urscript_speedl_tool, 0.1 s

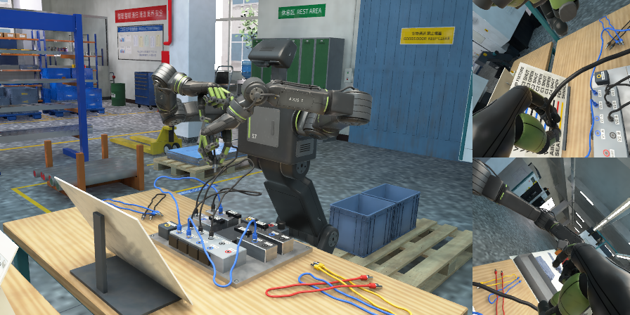R -41 171 1285, 45 82 -36, 82 -53 -19, 40, tips 15 10 115, 15 86 118, 6 43 74, -10 41 63, -22 40 57. L -50 283 1174, -1 100 -7, 98 0 -20, 7, tips 15 -35 123, 24 -55 125, 6 -58 125, -10 -41 56, -22 -41 51. Base. Camera 612, 1 23 97, 100 -3 0

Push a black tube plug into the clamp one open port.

speedl(in_tool([-0.006, 0.040, -0.127, 0.08, -0.03, 0.06]), a=5) # right
rq_move(134) # right
set_thumb([0.000, 0.000, 0.000]) # right
set_index([0.000, 0.000, 0.000]) # right
set_middle([0.000, 0.000, 0.000]) # right
set_ring([0.000, 0.000, 0.000]) # right
set_little([0.000, 0.000, 0.000]) # right
speedl(in_tool([0.000, 0.000, 0.000, 0.00, 0.00, 0.00]), a=5) # left
rq_move(255) # left
set_thumb([0.000, 0.000, 0.000]) # left
set_index([0.000, 0.000, 0.000]) # left
set_middle([0.000, 0.000, 0.000]) # left
set_ring([0.000, 0.000, 0.000]) # left
set_little([0.000, 0.000, 0.000]) # left
set_base([0.000, 0.000, 0.00])
